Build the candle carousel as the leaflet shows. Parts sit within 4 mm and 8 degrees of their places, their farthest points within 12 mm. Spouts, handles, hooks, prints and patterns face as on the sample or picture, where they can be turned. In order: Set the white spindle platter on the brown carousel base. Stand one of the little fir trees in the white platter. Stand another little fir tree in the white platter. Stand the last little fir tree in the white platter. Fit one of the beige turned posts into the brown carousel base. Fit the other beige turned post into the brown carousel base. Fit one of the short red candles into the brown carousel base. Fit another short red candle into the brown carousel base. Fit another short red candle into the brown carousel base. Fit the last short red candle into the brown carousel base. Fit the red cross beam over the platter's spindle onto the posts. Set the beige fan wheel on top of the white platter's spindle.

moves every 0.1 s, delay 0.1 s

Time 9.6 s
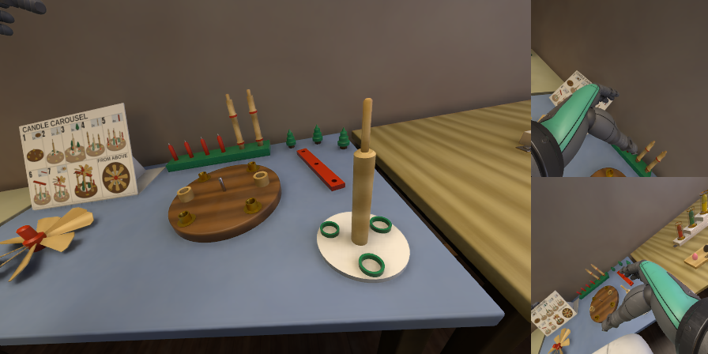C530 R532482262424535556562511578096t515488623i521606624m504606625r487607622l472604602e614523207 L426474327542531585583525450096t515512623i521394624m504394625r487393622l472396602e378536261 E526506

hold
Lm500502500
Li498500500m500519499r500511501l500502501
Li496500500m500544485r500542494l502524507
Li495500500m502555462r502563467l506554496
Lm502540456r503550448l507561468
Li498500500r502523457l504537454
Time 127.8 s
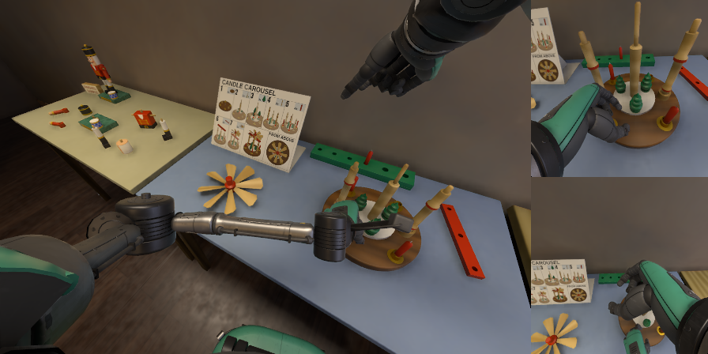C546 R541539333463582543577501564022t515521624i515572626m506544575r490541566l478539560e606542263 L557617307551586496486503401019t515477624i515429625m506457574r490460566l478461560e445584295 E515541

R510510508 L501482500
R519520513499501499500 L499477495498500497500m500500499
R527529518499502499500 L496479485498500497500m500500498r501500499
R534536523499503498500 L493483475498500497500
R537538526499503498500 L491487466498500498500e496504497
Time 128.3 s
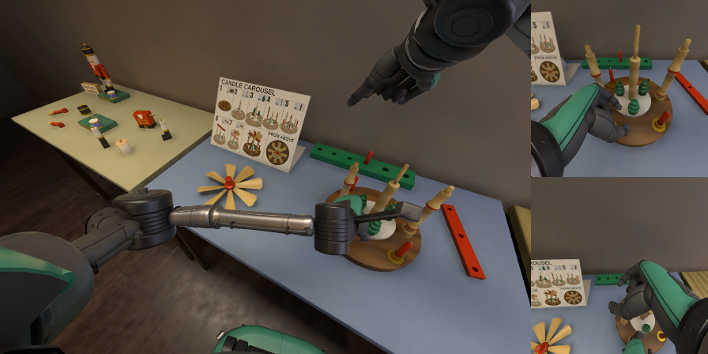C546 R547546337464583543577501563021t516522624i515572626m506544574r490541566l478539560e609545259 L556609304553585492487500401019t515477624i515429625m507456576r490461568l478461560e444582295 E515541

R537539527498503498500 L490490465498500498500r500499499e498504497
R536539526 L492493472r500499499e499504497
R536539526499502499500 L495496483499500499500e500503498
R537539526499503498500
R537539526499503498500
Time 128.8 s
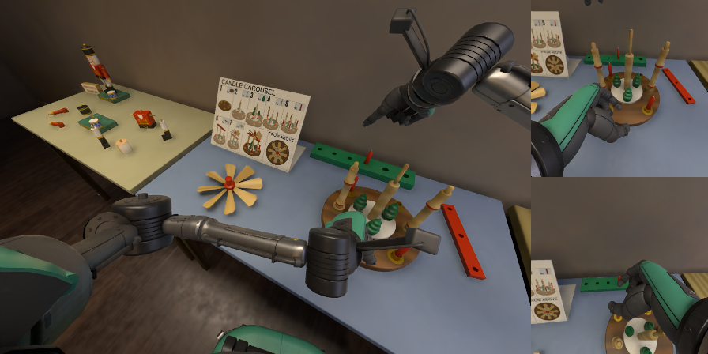C546 R566565351468585542580501560021t516522624i515572626m506544574r490541566l478539560e613552252 L553604289556583491487498401019t515477624i515429625m507456575r490460567l479461560e443584294 E515541

R537539526499503498500e499507498
R536539526499503499500
R536538527499503499500
R535539527499503498500 L500500499
R535539527499503498500
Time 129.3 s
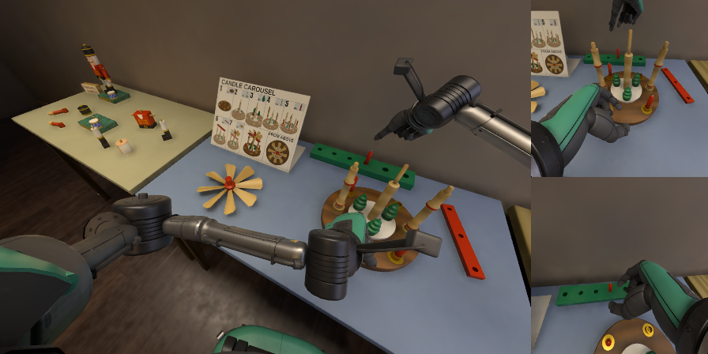C546 R584585364472587540583501556021t516522624i515572626m506544574r490541566l478539560e611557252 L553604289556583490487497401019t515477624i515429625m507456575r490460567l479461560e443584294 E515541

R529540526499502498500
R520541524499502499500
R509536520499502499500
R500526514500502499500e484504513
R496515508
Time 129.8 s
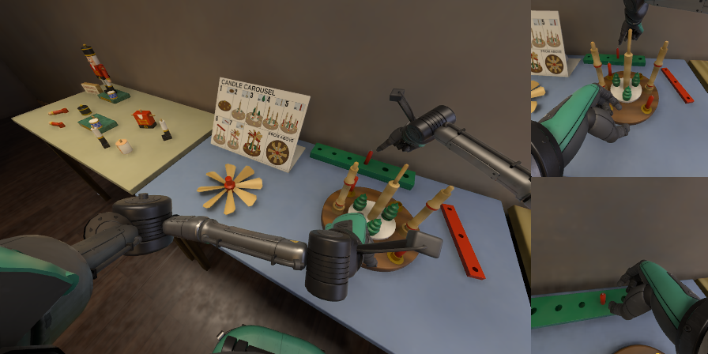C546 R597605376475589539585500553021t516522624i515572626m506544574r490541566l478539560e603562259 L553604289556583490487497401019t515477624i515429625m507456575r490460567l479461560e443584294 E515541

R497506504
hold
hold
R499500500
hold
hold
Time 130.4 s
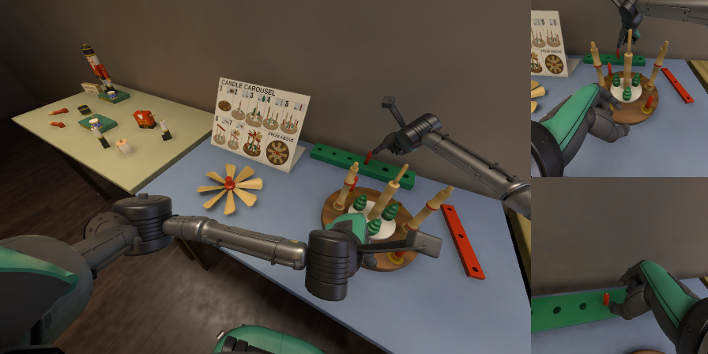C546 R596610378476589539585500552021t516522624i515572626m506544574r490541566l478539560e600563261 L553604289556583490487497401019t515477624i515429625m507456575r490460567l479461560e443584294 E515541

R497507503t500503500i500496500
R495515506t500505500i500494500
R493521508i500494500
R494519508t499505500i500494500
R495516506t499504500i500494500
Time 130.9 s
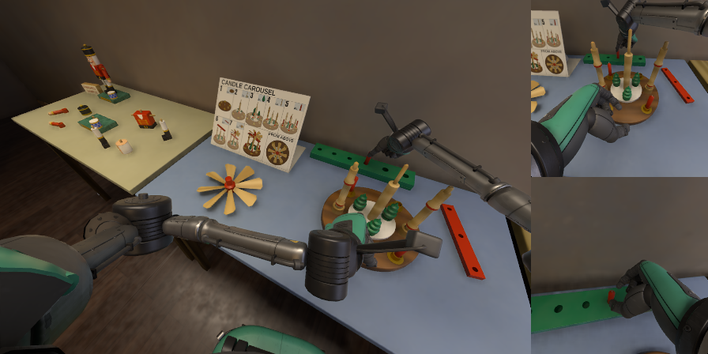C546 R594616381476589539585500553014t516526624i515566626m506543574r490541566l478539560e597564263 L553604289556583490487497401019t515477624i515429625m507456575r490460567l479461560e443584294 E515541

R497510504t499504500i500493500
R499505502t500504500i501493500
Rt500505500i501493500
Rt500505500i501494500
Rt501505499i501493498m500500499r500500499
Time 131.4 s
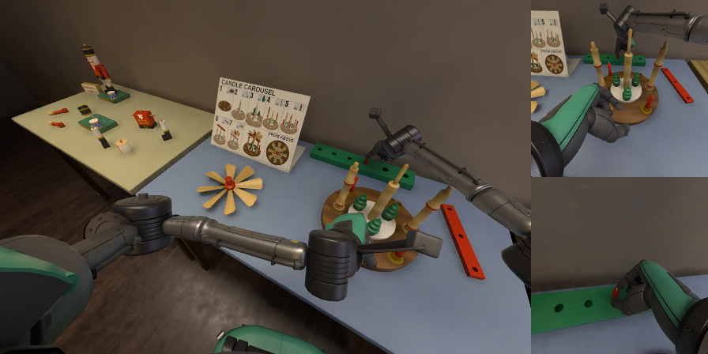C546 R593620383476589540585500552005t515531625i516558627m506544574r490541566l478539560e593566266 L553604289556583490487497401019t515477624i515429625m507456575r490460567l479461560e443584294 E515541

Rt501510497i502488495m500500497r500500497l501501498
Rt502515495i503485493
Rm500500497r500500497l501501497
R499495500t501517494i502484494m500500497r500500497
R499487500t501516495m500500497r500500497l500500498
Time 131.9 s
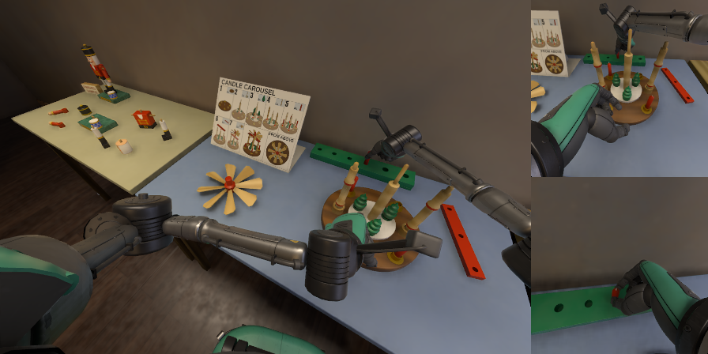C546 R593620383476589539585500552003t515532624i517556626m506544571r490541563l479540557e593566266 L553604289556583490487497401019t515477624i515429625m507456575r490460567l479461560e443584294 E515541

R500478500500497500500m500500497r500500497l500500498
R501472500500492500500
R502472496500487500500m500500497r500500497l500501498
R503476489500484501500
R505486480500482501500m500500497r500501497l500501498e529494477
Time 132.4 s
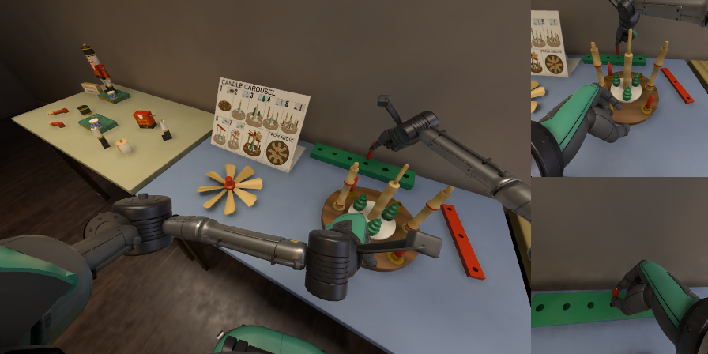C546 R593608382472589536578499563003t515533624i516557626m506544566r490541559l479541554e597563264 L553604289556583490487497401019t515477624i515429625m507456575r490460567l479461560e443584294 E515541

R505495473500481501500
R505501470500480500500
R505503469500480500500t502515495m500501498r499501499l500501499
R505503469500480501500
R505502469500480501500
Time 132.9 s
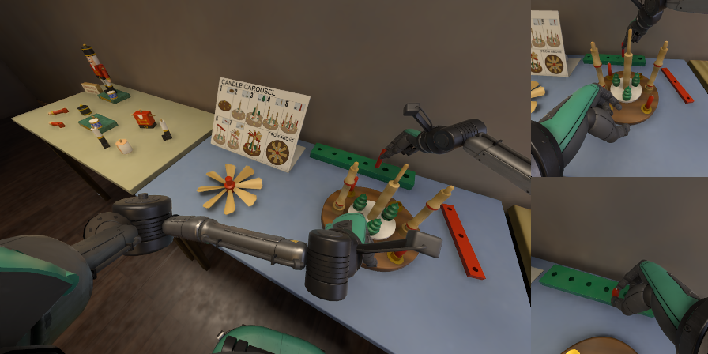C546 R596607368462589525554499584003t515533624i516557626m507545563r490542556l478542552e611561251 L553604289556583490487497401019t515477624i515429625m507456575r490460567l479461560e443584294 E515541

R504501469500480501500
R504499470500480501500
R505496470499481501500
R505494470499481501500
R504490471500480501500
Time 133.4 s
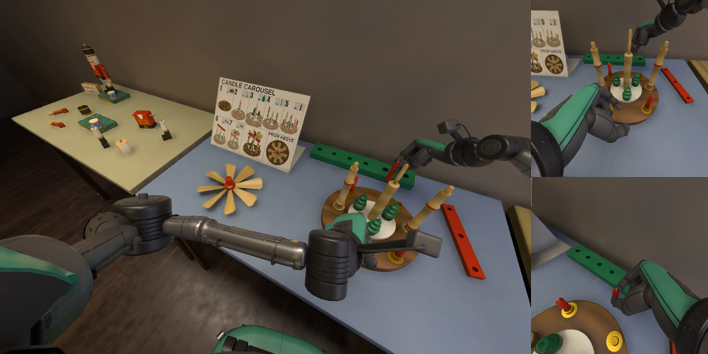C546 R598606352455589511523500597003t515532624i516556626m507545563r490542556l478542551e618561239 L553604289556583490487497401019t515477624i515429625m507456575r490460567l479461560e443584294 E515541

R504487473500480501500
R504486474499480500500
R503487474499481500500
R503497479500482501500
R502512487499482501500
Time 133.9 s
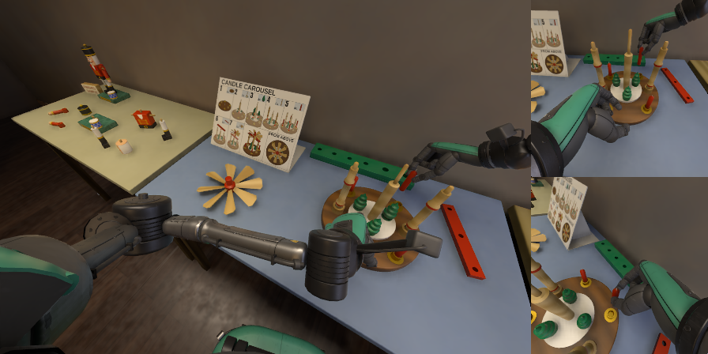C546 R600600338454589496489499599003t515532624i516556626m507545563r490542556l478542551e621559232 L553604289556583490487497401019t515477624i515429625m507456575r490460567l479461560e443584294 E515541

R501522494499485501500
R500521499499491500500e494505511
R500515500500496500500
R499507500
hold
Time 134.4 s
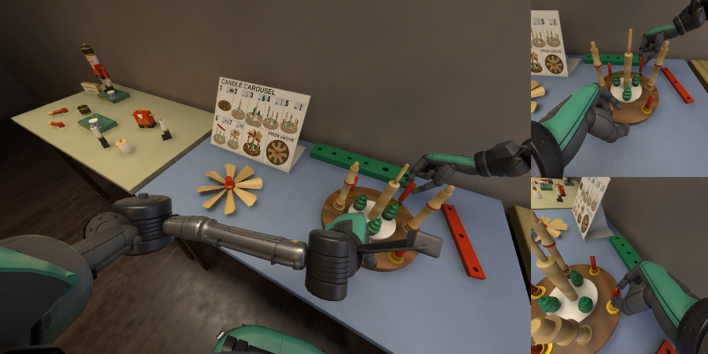C547 R600608335455588487472500596003t515532624i516556626m507545563r490542556l478542551e619561236 L553604289556583490487497401019t515477624i515429625m507456575r490460567l479461560e443584294 E515541

hold
hold
R501503500499500500500
R502507500
R501508500499500500500
R500507500
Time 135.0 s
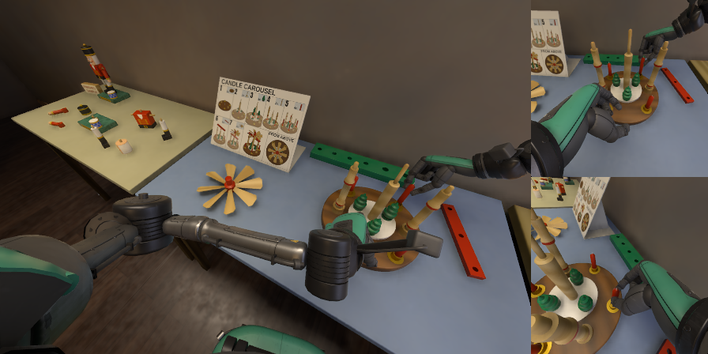C547 R600610335455588486472501596003t515532624i516556626m507545563r490542556l478542551e618562237 L553604289556583490487497401019t515477624i515429625m507456575r490460567l479461560e443584294 E515541

R500507500
R500507499
hold
hold
R500501500
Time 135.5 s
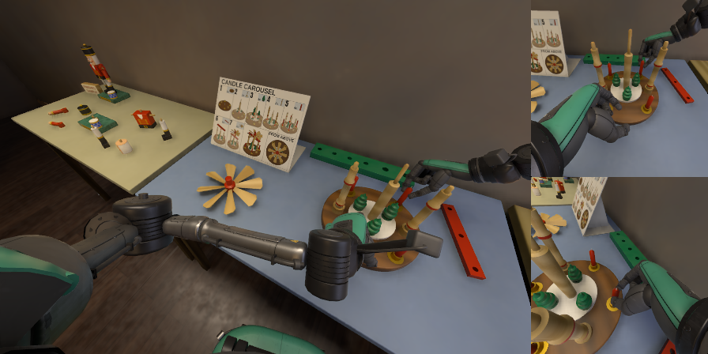C546 R600613335455588486472501596003t515532624i516556626m507545563r490542556l478542551e618563237 L553604289556583490487497401019t515477624i515429625m507456575r490460567l479461560e443584294 E515541

hold
hold
Rt501508498i501492497
R500502500t499500500i500499500
Rt500499500i500501500
Rt500499500i500502500
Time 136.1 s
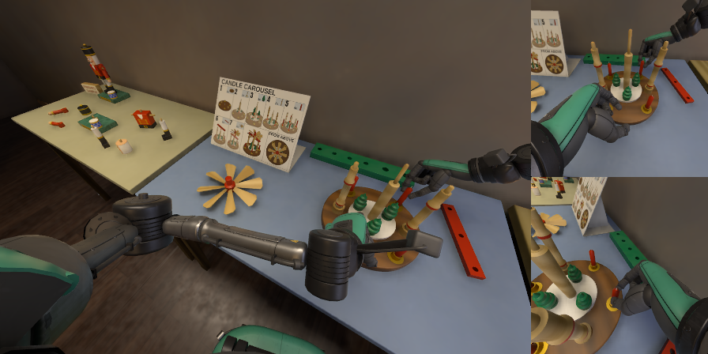C546 R600613335455588486472501596005t515531625i516557626m507545563r490542556l478542551e618563237 L553604289556583490487497401019t515477624i515429625m507456575r490460567l479461560e443584294 E515541

Rt500498500i500502500
R499499499t500497500i499503500
R499496499t500492500i499510500m500499504r500500503l501498502
R498492499t500491500i499512499r500499504l500499503
R494490497500500501500t501495500m500499508r501497505l501498505
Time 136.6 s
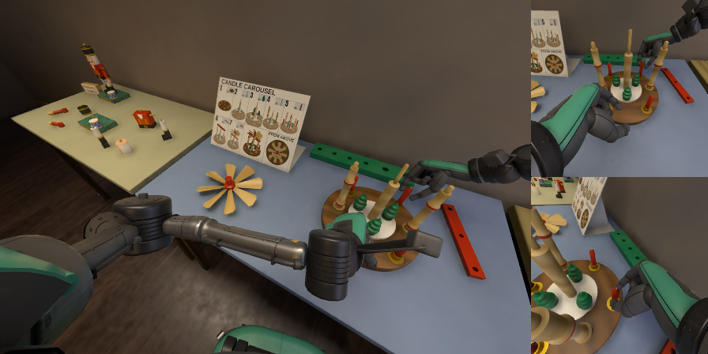C547 R600613335455588486472501596014t515525625i515564626m507544565r490542558l478541553e618563237 L553604289556583490487497401019t515477624i515429625m507456575r490460567l479461560e443584294 E515541

R490491495500500502500t500499500m500500505r500499505l500499503
R488495491500500503500i500501500m500501504r500500504l500500503
R487497488500500504500t500501500m500500502r500501503l500500502
R489498486500500504500m500500502r500500502
R492500487499500503500m500500502r500500502
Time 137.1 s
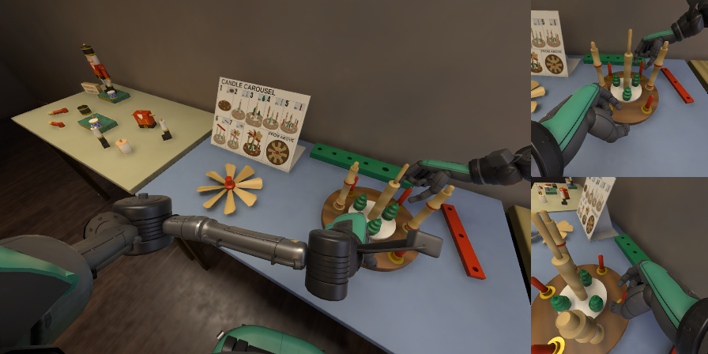C547 R595610331451586486472500596020t515523625i515571625m507544572r490541564l478540558e620563233 L553604289556583490487497401019t515477624i515429625m507456575r490460567l479461560e443584294 E515541

R495504492m500500502l501500501
R498509497r500500501
R499512500
R500513500l500499501
R499514499m499500501
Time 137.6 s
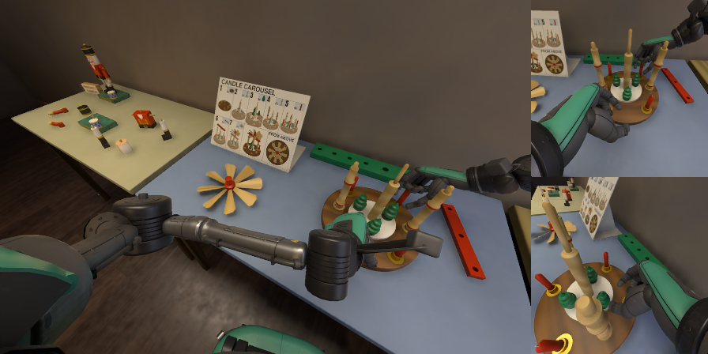C546 R593613329449585485472500596020t515523625i515571625m507543574r490540566l479540559e621564230 L553604289556583490487497401019t515477624i515429625m507456575r490460567l479461560e443584294 E515541

R500515499500500500500
R500514500
R500514499
R500516498
R500517497m500501502
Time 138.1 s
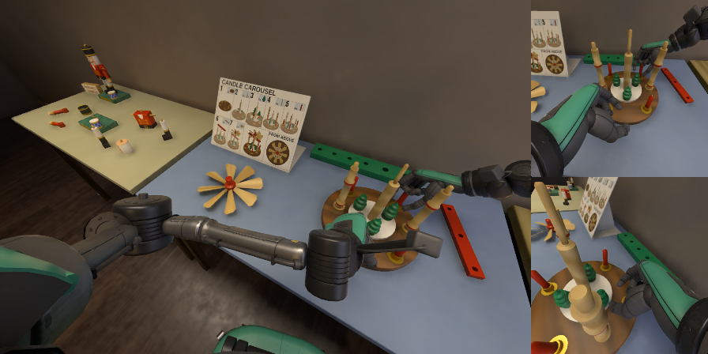C546 R594616330450586488472497596019t515523625i515571625m506543573r490540565l478539560e620565231 L553604289556582490487498401019t515477624i515429625m507456575r490460567l479461560e444584294 E515541

R500517497r500499502
hold
R499517496m501501503r500499503
hold
Rm501501504
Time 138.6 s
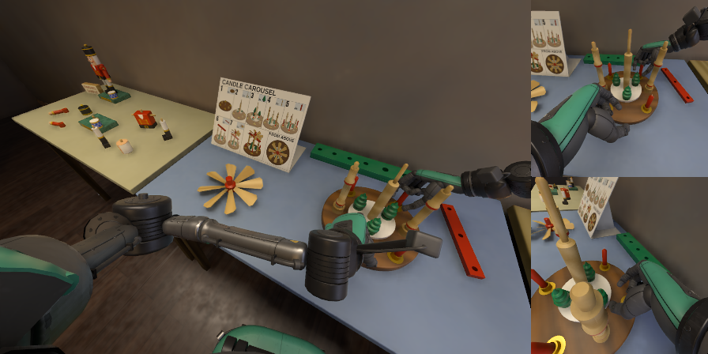C546 R594616330451587489472496596019t515523625i515571625m506543573r490540565l479539560e620566231 L553604289556582490487498401019t515477624i515429625m507456575r490460567l479461560e444584294 E515541

Rm500501504
Rr499500503
hold
hold
hold
Rm500502504
hold
Rr500500503
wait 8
Rm500501503
hold
hold
hold
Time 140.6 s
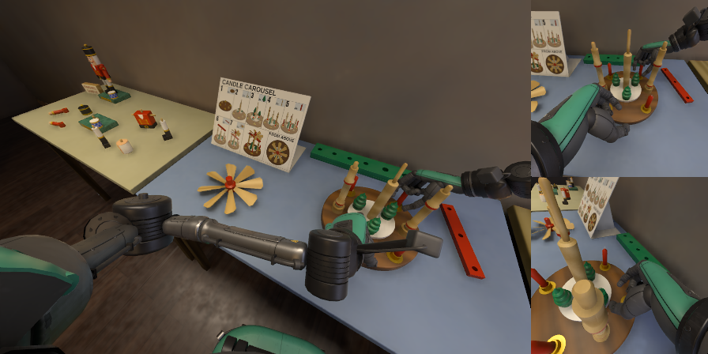C546 R594616330451587489472496596020t515523625i515571625m506543574r490540566l479539560e620566230 L553603289556582491487498401019t515477624i515429625m507456575r490460567l479461560e444584295 E515541

hold
hold
hold
hold
Rr499500502
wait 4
Rr500500502
hold
hold
Rr500500501
hold
R500514497
R500505497
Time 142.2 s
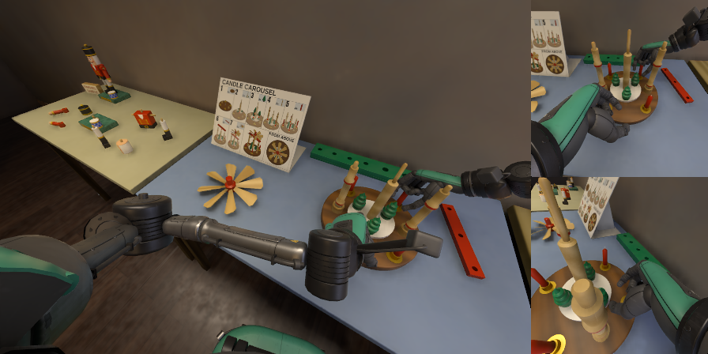C546 R594616330451587489472496596020t515523625i515571625m506543574r490540566l478539560e620566230 L553603289556582491487498401019t515477624i515429625m507456575r490460567l479461560e444584295 E515541

R500495497495501503500e503493499
R500487498496504503500m500500502r500499501
R501480499498509502500
R502477498499514501500m500500499
R506480498500518501500m500500498r500501499
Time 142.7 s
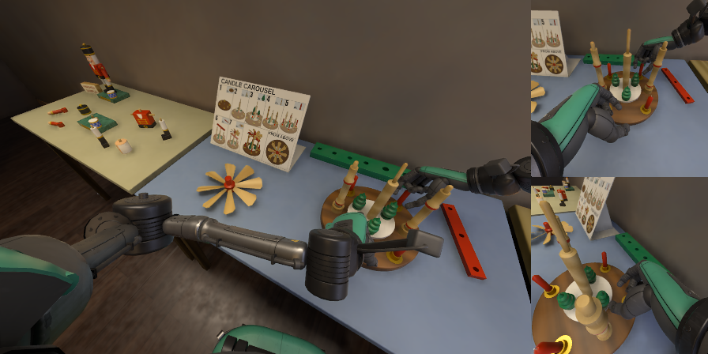C547 R593611328449585488477500597020t515523625i515571625m506544577r490540567l478539560e622562227 L553603289556583490487497401019t515477624i515429625m507456575r490460567l479461560e443584293 E515541

R514490498500520500500
R520501499500521500500t500496500i500504500
R521507499499520501500t500491500i500509500m500500499
R520509499500520501500
R520510498500520500500
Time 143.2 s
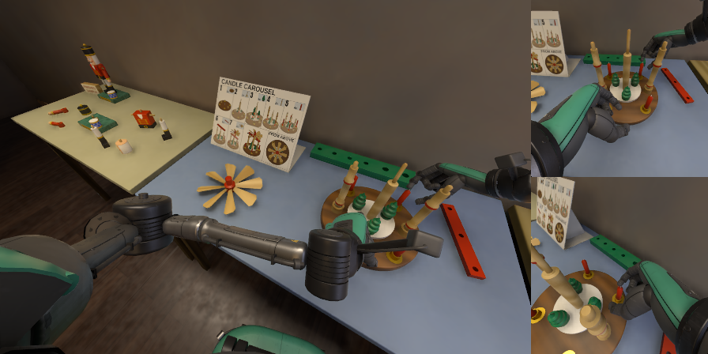C547 R600607329447585506511500599025t515519625i515575625m506544575r490540566l479539560e625556218 L553603289556583490487497401019t515477624i515429625m507456575r490460567l479461560e443584294 E515541

R520510497500521500500
R521509496500521500500
R521508494500520500500
R520506492500520501500
R519505490500521501500
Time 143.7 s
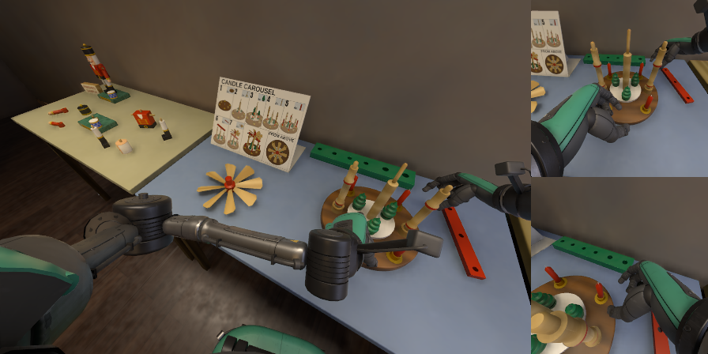C547 R611612328452584524545500589033t515514625i515580625m506544574r490540566l479539560e627553211 L553603289556583490487497401019t515477624i515429625m507456575r490460567l479461560e443584294 E515541

R519504489500521500500
R518502487500520500500
R518501485500521500500
R516500484500521500500
R515500484500521501500
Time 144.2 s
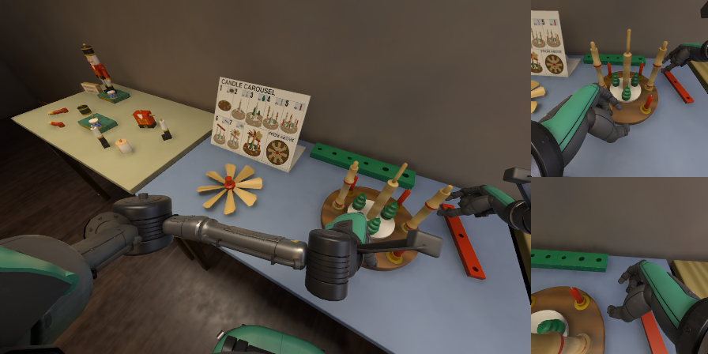C547 R621614322462584539573501568033t515514625i515580625m506544574r490540566l479539560e627549205 L553603289556583490487497401019t515477624i515429625m507456575r490460567l479461560e443584294 E515541

R514501482500520501500
R512502481500520500500
R510501480501521500500
R507501479501521500500
R506502478500520500500
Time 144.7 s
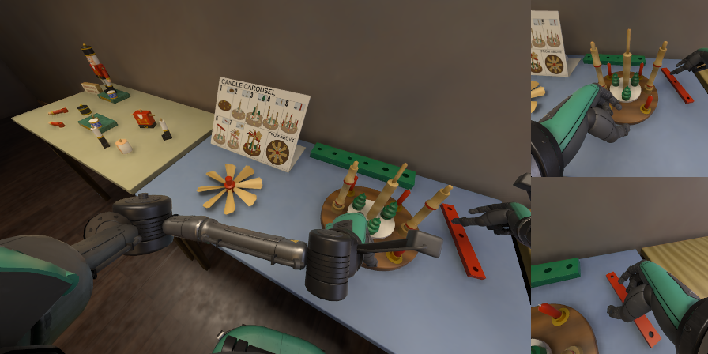C547 R628614313478583551592501538033t515514625i515580625m506544574r490540566l479539560e627544200 L553603289556583490487497401019t515477624i515429625m507456575r490460567l479461560e443584294 E515541

R504503478500520500500
R504504478500520501500
R503507478500521501500
R504510483500520500500
R503515492500520500500
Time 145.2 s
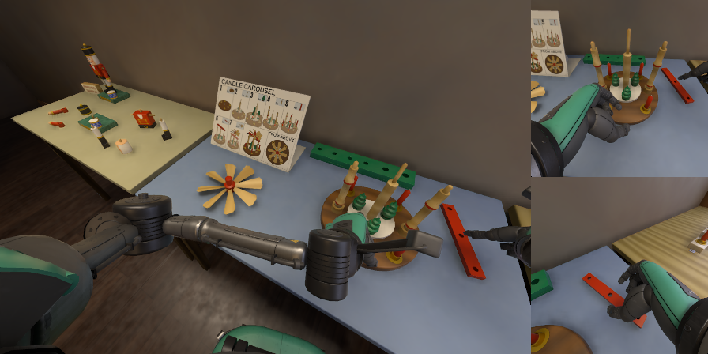C547 R631616303496583556600502504033t515514625i515580625m506544574r490540566l479539560e627543199 L553604289556583490487497401019t515477624i515429625m507456575r490460567l479461560e443584294 E515541

R503518502500519500500
R502518507500515500500
R501514508500510500500e496521518
R500508505500505500500e498510511
R500503503500502500500
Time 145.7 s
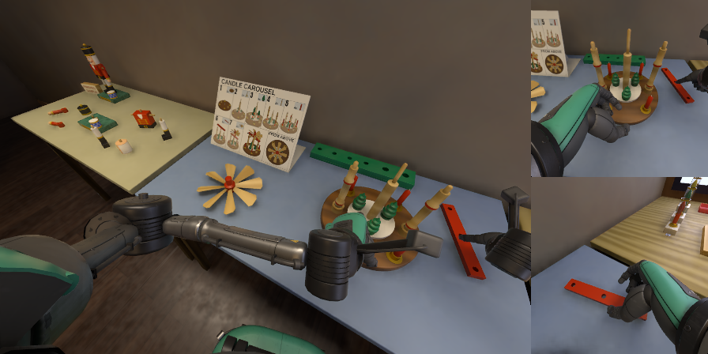C547 R633624302512583555597502476033t515514625i515580625m506544574r490540566l479539560e626555206 L553604289556583490487497401019t515477624i515429625m507456575r490460567l479461560e443584294 E515541

R500501500500501500500
R500500500
hold
hold
R501507507499500499500
R502514513498500498500t500505500i500497500
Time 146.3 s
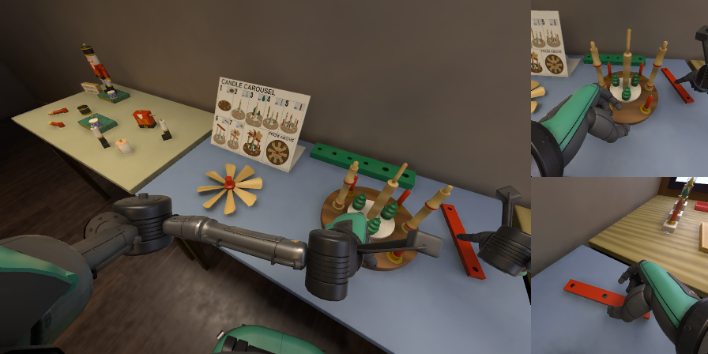C547 R633625303513582555596502473033t515514625i515580625m506544574r490540566l479539560e626556207 L553604289556583490487497401019t515477624i515429625m507456575r490460567l479461560e443584294 E515541

R503519516t500507500i500495500
R503518514499500499500i500495500
R503515511t500505500i500495500
R502510507t500504500i500495500
Rt500504500i500495500
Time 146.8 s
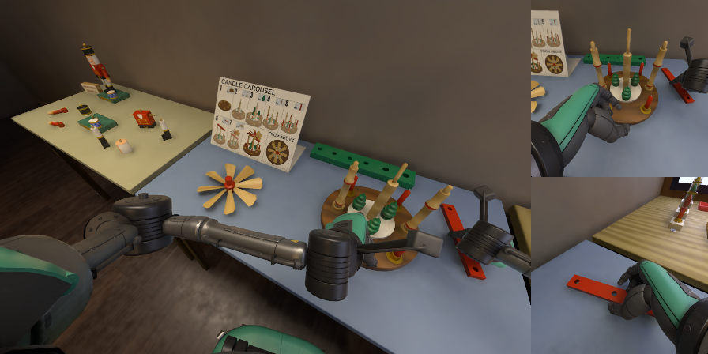C547 R635633310515583553596500473023t515521625i515574625m506544574r490540566l479539560e623564214 L553604289556583490487497401019t515477624i515429625m507456575r490460567l479461560e443584294 E515541

R500501501t500505500i500495500
Rt500505500i500495500
Rt500505500i500495500
Rt500506498i501494498
Rt501518495i503483495m500500497r500500497l500501498
Rt502529490i504473490l501500497
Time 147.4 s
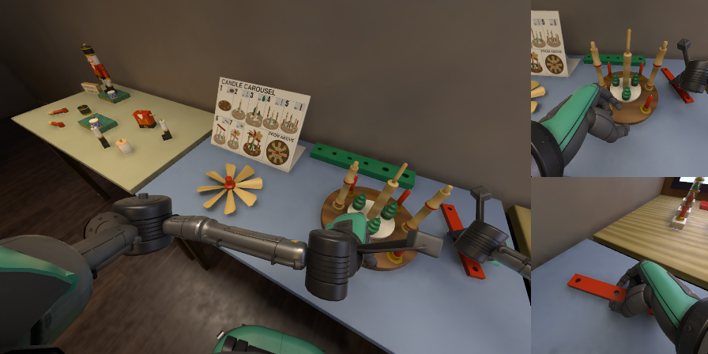C546 R635634311515583553596500473016t516525625i515568626m506544574r490540566l479539560e623565215 L553604289556583490487497401019t515477624i515429625m507456575r490460567l479461560e443584294 E515541

Rm500500497r500500497l501501497
Rt502531488i504472489m500500497r500500497l501501498
R500495500500499500500t501523493i504480494m500500497r500500497l501501498
R500485500500497500500t500514496i502488497m500500497r500500497l500500498
R498470501500492500500t501513497m500500497r500500497l500500498
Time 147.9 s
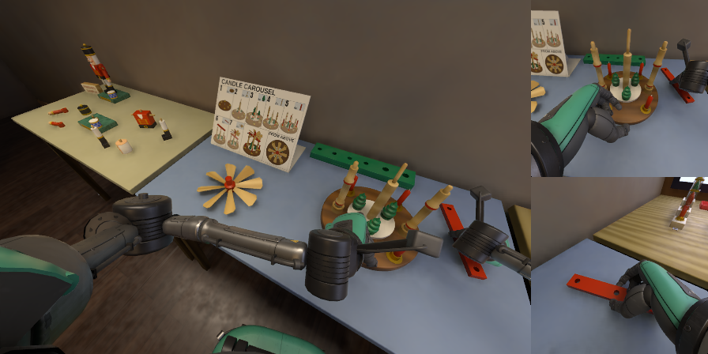C547 R635634310515583553596500474014t516527624i517567625m506544569r490540562l479540556e623565214 L553604289556583490487497401019t515477624i515429625m507456575r490460567l479461560e443584294 E515541

R494458502500486500500i500487496m500500497l500500498
R489450504500482500500t502516495i501484495m500500497r500501497l500501498
R485449506500480500500t503520494i502481494m500500497l500501498
R482450508500479500500t503523493i503478493l500501498
R481451508500479500500t503526491i504475491m500501498r500501499
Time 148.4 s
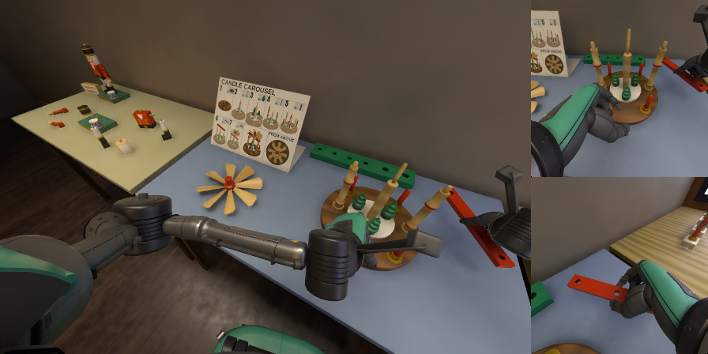C546 R630614312502583555600500497014t515526624i515567625m507544565r490541558l478541552e627553207 L553604289556583490487497401019t515477624i515429625m507456575r490460567l479461560e443584294 E515541

R480451508500480500500t503529490i505473490
R479451508500480501500t503530489i505472489r499501499
R476453508500480501500i503471488r499501499
R473455508500479500500t505529489
R470457507500479500500t509528489i497471487
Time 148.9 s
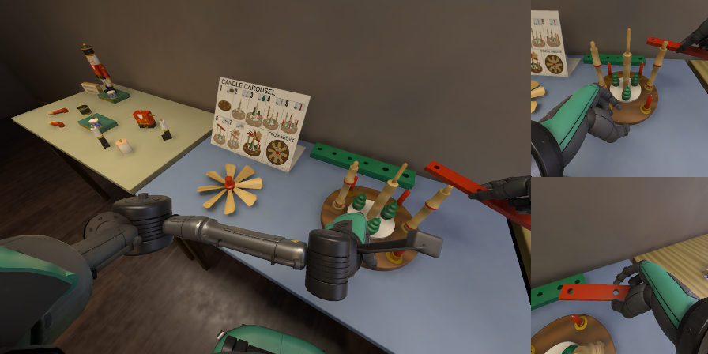C547 R619589316483583552595500532013t511528624i523567626m506545563r490542556l478542551e628541201 L553604289556583490487497401019t515477624i515429625m507456575r490460567l479461560e443584294 E515541

R466460506500479501500
R462465505500480501500t506529489i503471489
R457470505500480500500
R455473506501480500500
R454475507500479501500t508529489i496470487e501508520
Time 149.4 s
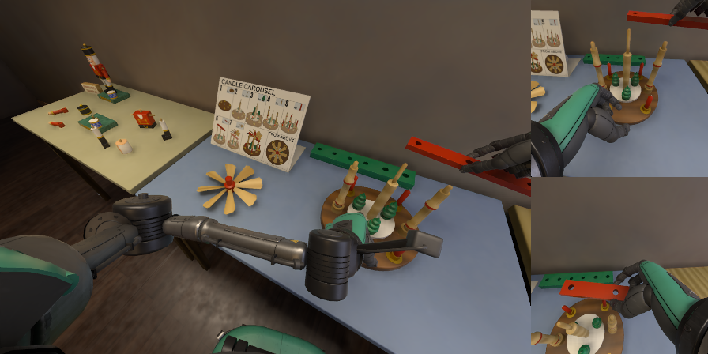C546 R601570318466584543578499563013t514528624i524567626m506545563r490542556l478542551e628540202 L553604289556583490487497401019t515477624i515429625m507456575r490460567l479461560e443584294 E515541

R454477509500480501500
R456480510500481500500t510529489
R463493509500483500500i503472489
R476510506500485501500t502530489i505473490
R488521503500489501500t498529489
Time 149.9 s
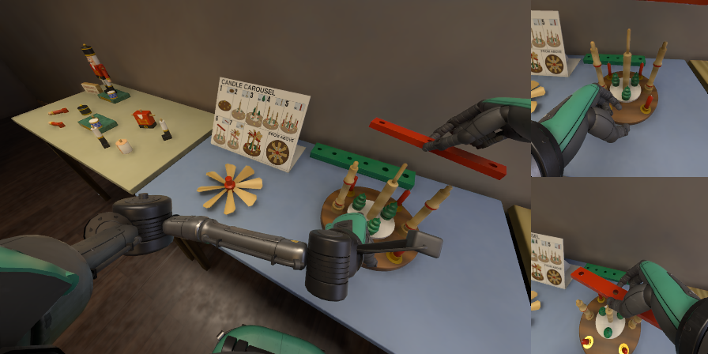C547 R578561322454584529552499585014t523527624i515566625m507545563r490542556l478542551e628546214 L553604289556583490487497401019t515477624i515429625m507456575r490460567l479461560e443584294 E515541

R496522500501493501500
R499516500501497500500t496525491i503474490
R500509500t496517495i500482494r500501499
R500503500t497512497i498487496
Ri499487496
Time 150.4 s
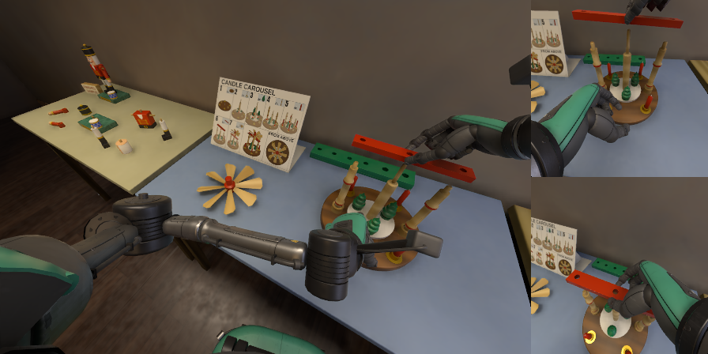C546 R575569323450583524542499591014t519527624i518568626m507545563r490543556l478542551e627548214 L553604289556583490487497401019t515477624i515429625m507456575r490460567l479461560e443584294 E515541

Rt500513496
hold
hold
R500500500500499500500
R500501499502496498500
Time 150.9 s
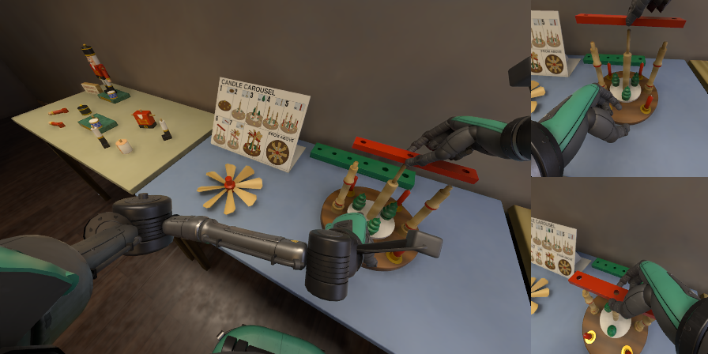C546 R575569322450583524542499591015t518526624i515568625m507545563r490543556l478542551e628548214 L553604289556583490487497401019t515477624i515429625m507456575r490460567l479461560e443584294 E515541

R500503499503493496500
R500505499502494496500
R500506499
R500506500t499513497
R500506500
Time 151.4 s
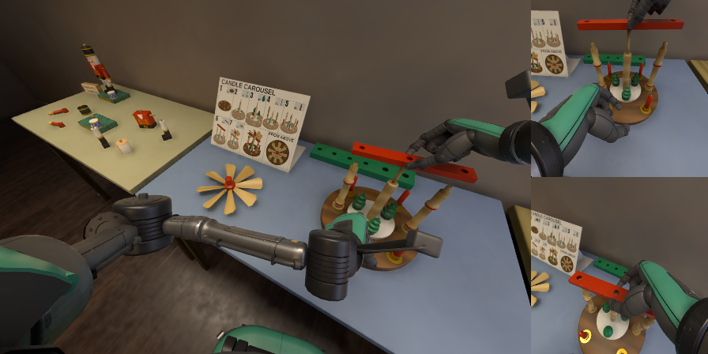C546 R575571322452585522535495593015t518526624i515568625m507545563r490543556l478542551e628548213 L553604289556583490487497401019t515477624i515429625m507456575r490460567l479461560e443584294 E515541

R500506500
R500505499
R500505499
R500506499
R500506499
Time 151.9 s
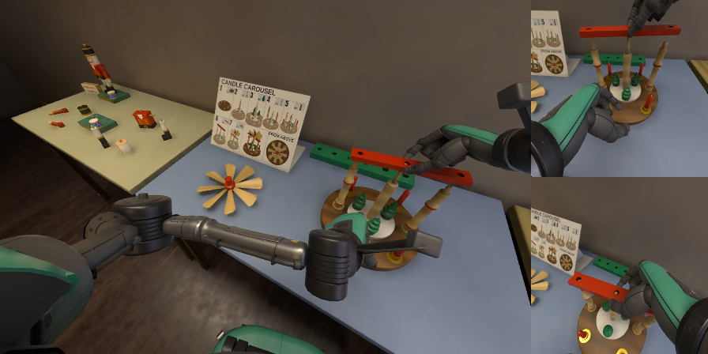C546 R575574322452585523535495593015t517526624i515567625m507545563r490543556l478542551e628548212 L553604289556583490487497401019t515477624i515429625m507456575r490460567l479461560e443584294 E515541

R500506499
R500504499
hold
hold
R500500500t499513497
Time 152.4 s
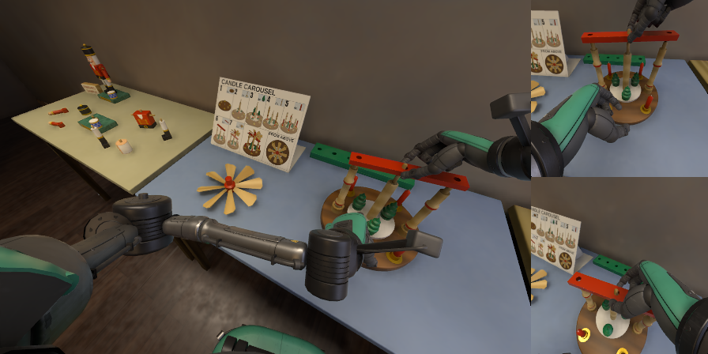C546 R575577322452585523535495593015t517526624i515567625m507545563r490543556l478542551e628548211 L553604289556583490487497401019t515477624i515429625m507456575r490460567l479461560e443584294 E515541

hold
hold
hold
R500500500500501500500
R500502500500503500500
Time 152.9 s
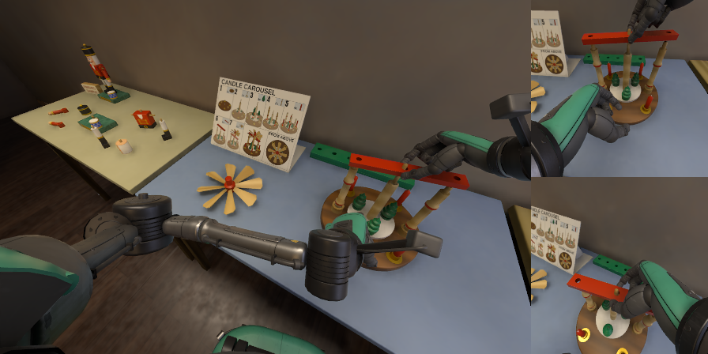C546 R575577322452585523536495593015t515526624i515567625m507545563r490543556l478542551e628548211 L553604289556583490487497401019t515477624i515429625m507456575r490460567l479461560e443584294 E515541

R499504500500504501500
R499505500
R500505500500501500500
R500506500
R499508500t501517495i503484495
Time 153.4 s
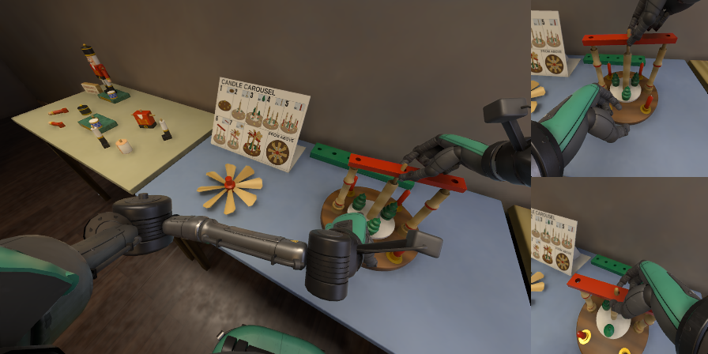C546 R575579322452584525539495592015t515526624i515567625m507545563r490543556l478542551e628549211 L553604289556583490487497401019t515477624i515429625m507456575r490460567l479461560e443584294 E515541

R499508501t501522494i503480494
R499508501t502525492i504477492
R500509500t502528491i504475491
R500510500t502530489i505472489
R500510500
